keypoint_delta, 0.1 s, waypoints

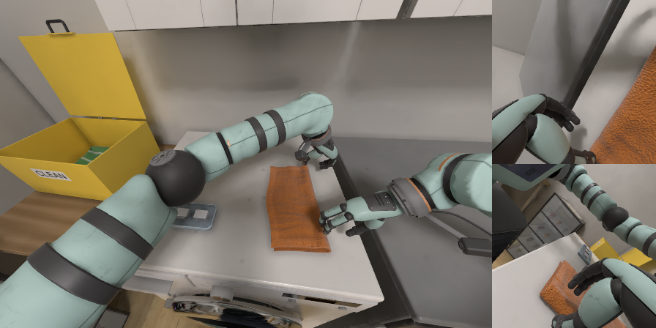R 181 333 164, -23 97 3, -97 -24 8, 40, tips 12 13 105, 18 65 106, 3 66 106. L 194 334 372, -15 92 36, -98 -19 7, 40, tips 12 -13 105, 18 -66 106, 3 -66 105. Base. Head 6 24. Camera 470, -2 66 75, 100 3 0

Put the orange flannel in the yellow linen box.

R493476505524499496514507500t500497500i500502500m500500500 L483475496505504499515500497t500503500i500498500m500497500 B500500500 E495500
